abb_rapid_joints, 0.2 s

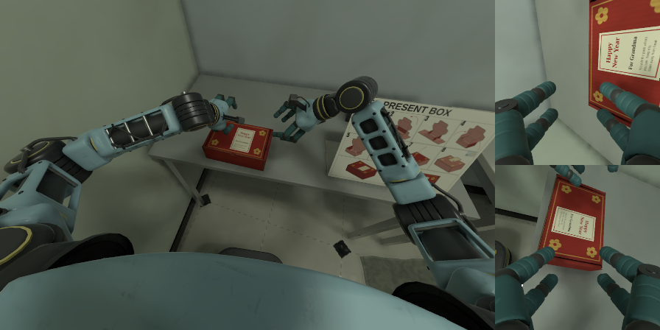R joints 44 29 -36 104 69 -81 41, 523 -41 985, 24 62 -74, 95 1 31, 50, tips 19 -33 131, 19 33 131, -19 33 131, -19 -33 131. L joints 56 51 -63 123 32 -73 58, 552 139 982, 74 -14 -66, -65 12 -75, 49, tips 18 33 131, 19 -32 131, -19 -32 131, -19 32 131. Torso joints 687. Base. Head 8 58. Camera 122 10 1372, 52 7 -85, 14 -99 0
T_ROB_R: MoveAbsJ [44.3,29.2,-35.9,103.5,69.0,-80.9,40.7], vmax, fine, tool0;
T_ROB_R: g_MoveTo 49.5;
T_ROB_R: Set_thumb [18.7,-33.1,131.2];
T_ROB_R: Set_index [18.6,32.6,131.0];
T_ROB_R: Set_middle [-18.6,32.5,131.2];
T_ROB_R: Set_ring [-18.6,-32.5,131.1];
T_ROB_L: MoveAbsJ [56.5,50.7,-63.0,123.2,31.9,-72.7,57.8], vmax, fine, tool0;
T_ROB_L: g_MoveTo 48.7;
T_ROB_L: Set_thumb [18.1,32.8,131.5];
T_ROB_L: Set_index [18.6,-32.1,131.1];
T_ROB_L: Set_middle [-18.6,-32.0,131.3];
T_ROB_L: Set_ring [-18.6,32.2,131.3];
Set_torso [686.7];
Set_base [0.0,0.0,0.0];
Set_head [8.1,57.8];

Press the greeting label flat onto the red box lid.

T_ROB_R: MoveAbsJ [44.3,29.2,-35.9,103.6,69.0,-80.9,40.7], vmax, fine, tool0;
T_ROB_R: g_MoveTo 50.1;
T_ROB_R: Set_thumb [18.7,-33.3,131.2];
T_ROB_R: Set_index [18.6,32.8,131.1];
T_ROB_R: Set_middle [-18.6,32.7,131.2];
T_ROB_R: Set_ring [-18.6,-32.9,131.1];
T_ROB_L: MoveAbsJ [58.5,49.9,-61.9,120.6,35.2,-73.0,55.3], vmax, fine, tool0;
T_ROB_L: g_MoveTo 49.9;
T_ROB_L: Set_thumb [18.1,33.3,131.5];
T_ROB_L: Set_index [18.6,-32.9,131.1];
T_ROB_L: Set_middle [-18.6,-32.7,131.3];
T_ROB_L: Set_ring [-18.6,33.0,131.3];
Set_base [-0.1,0.0,0.0];
